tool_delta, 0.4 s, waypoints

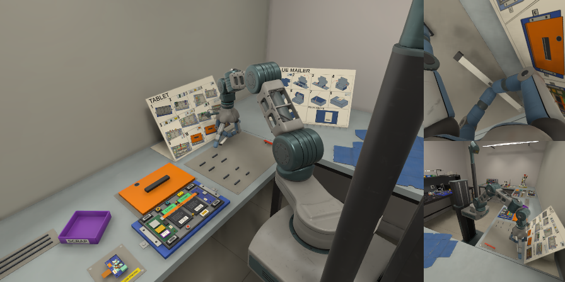R 51 625 1078, 0 100 0, 48 0 88, 160, tips 0 -127 135, 8 0 142, 0 131 131, -8 0 143. Base. Camera 1473, -2 52 86, 100 4 0

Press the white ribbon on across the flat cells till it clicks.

R488434484499499441500t500501500i498500499m500500500r502500499
